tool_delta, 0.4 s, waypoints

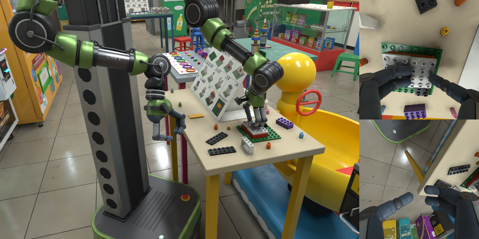R -29 458 752, 43 90 -4, 65 -28 71, 19, tips 0 -19 130, 12 17 131, -12 17 131. L 272 510 919, 1 100 0, -24 1 97, 30, tips 0 26 128, 12 -21 128, -12 -21 128. Base. Camera 542, -2 46 89, 100 3 0

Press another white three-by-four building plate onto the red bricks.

R498501502500500500499t500500500i500500500m500500500 L499502497500501500485t500486496i500507500m500508499 B500500500
